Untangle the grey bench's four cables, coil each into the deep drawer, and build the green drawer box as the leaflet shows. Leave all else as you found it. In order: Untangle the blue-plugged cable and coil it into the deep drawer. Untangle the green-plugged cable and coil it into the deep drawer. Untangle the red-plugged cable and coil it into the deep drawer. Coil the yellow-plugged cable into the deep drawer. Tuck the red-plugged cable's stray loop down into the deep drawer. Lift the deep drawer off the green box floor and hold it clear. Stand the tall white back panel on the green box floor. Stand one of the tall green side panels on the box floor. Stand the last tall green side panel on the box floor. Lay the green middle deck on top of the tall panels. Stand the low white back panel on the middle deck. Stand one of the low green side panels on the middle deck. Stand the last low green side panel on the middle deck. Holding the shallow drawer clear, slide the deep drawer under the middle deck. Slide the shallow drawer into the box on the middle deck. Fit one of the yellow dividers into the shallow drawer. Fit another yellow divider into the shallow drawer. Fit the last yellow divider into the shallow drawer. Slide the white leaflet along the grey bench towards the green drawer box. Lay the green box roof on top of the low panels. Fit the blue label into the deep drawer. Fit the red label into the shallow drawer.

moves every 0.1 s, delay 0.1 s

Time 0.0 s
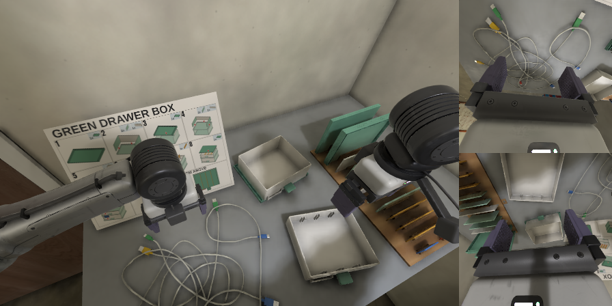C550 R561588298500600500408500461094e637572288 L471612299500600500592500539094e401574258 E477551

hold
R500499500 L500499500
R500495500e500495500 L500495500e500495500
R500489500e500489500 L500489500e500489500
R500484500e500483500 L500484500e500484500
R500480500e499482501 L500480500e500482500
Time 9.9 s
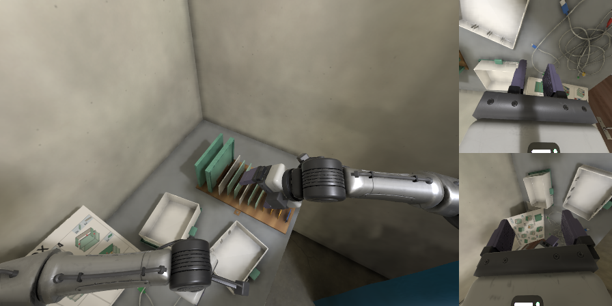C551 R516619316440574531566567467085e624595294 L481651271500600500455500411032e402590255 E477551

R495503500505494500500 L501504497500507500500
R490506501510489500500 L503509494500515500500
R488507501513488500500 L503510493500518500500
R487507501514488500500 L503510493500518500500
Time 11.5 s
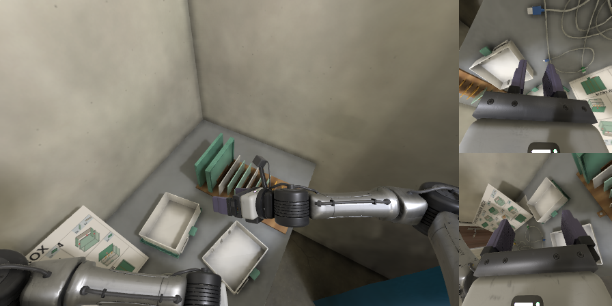C551 R496630316422551537562553558085e614607296 L485666260500600500401500487032e408593258 E477551

R487507496515491499500 L502510493500517500500
R487508496515491499500 L503510493500518500500
R487507496515492499500 L503510493500518500500
R488507495516492499500 L503509493500518500500
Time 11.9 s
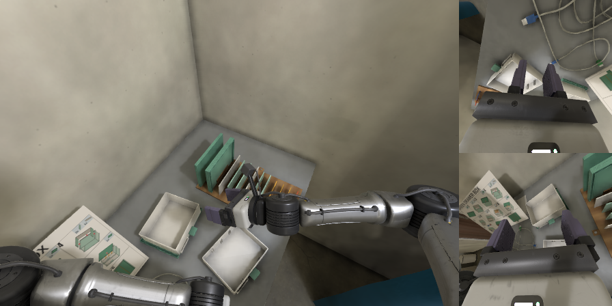C551 R490633314418544537553536577085e610610297 L486671257500600500401500514032e411593260 E477551

R487507495516492499500 L502509493500518500500
R488507495516493499500 L502509494500518500500
R488506495515493499500 L503510493500518500500
R489505495513494500500 L503510493500518500500
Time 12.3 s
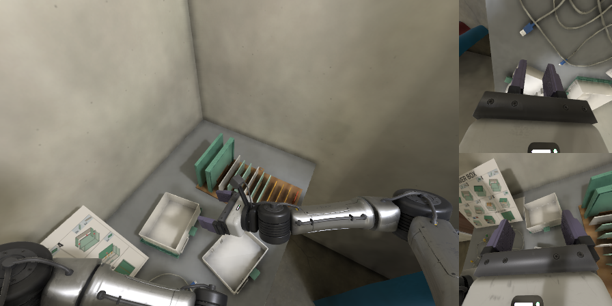C551 R485636312415536537544514588085e606615297 L487675254500600500409500541032e414593261 E477551

R492504496511495500500 L503510494500518500500
R494504496508496499500 L503509493500518500500
R497502498504498499500 L503509493500517500500
R499500500 L503510493500517500500
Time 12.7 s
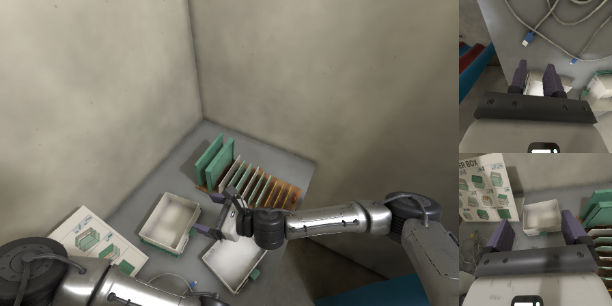C551 R481638310412532536538500593085e603617297 L489679251500600500424500565032e418594263 E477551

L502510493500518500500
L503509493500518500500e507506501
L502508494500516500500e501511497
L502508494500514500500e501509498
